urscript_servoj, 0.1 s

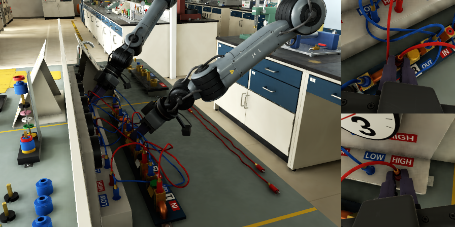R joints 6 33 -52 72 4 -14 40, 463 -215 73, 66 24 -71, 35 -94 0, 11. L joints -18 8 -8 80 -25 -17 -10, 365 130 72, 55 -45 -71, -64 -77 0, 11. Torso joints 736. Base. Camera 535 960 493, -29 -87 -39, -95 32 0
servoj([0.1058, 0.5724, -0.9055, 1.2635, 0.0697, -0.2442, 0.7025]) # right
rq_move(224) # right
servoj([-0.3150, 0.1414, -0.1389, 1.3970, -0.4378, -0.2964, -0.1821]) # left
rq_move(224) # left
set_torso([0.736])
set_base([0.000, 0.000, 0.0000])

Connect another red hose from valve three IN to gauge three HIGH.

servoj([0.1029, 0.5745, -0.9051, 1.2680, 0.0762, -0.2391, 0.7011]) # right
rq_move(167) # right
servoj([-0.3184, 0.1426, -0.1376, 1.4021, -0.4384, -0.2907, -0.1832]) # left
rq_move(167) # left
set_torso([0.737])
